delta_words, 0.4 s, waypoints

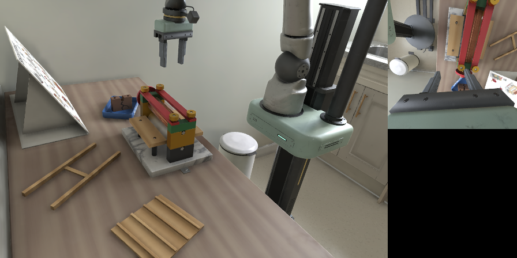R -46 260 852, -1 100 0, -74 -1 -68, 58. Base. Camera 506, 4 50 86, 100 -8 0

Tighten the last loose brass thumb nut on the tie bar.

R right 46 up 7 away 13 ccw 40 open 52 B500500500
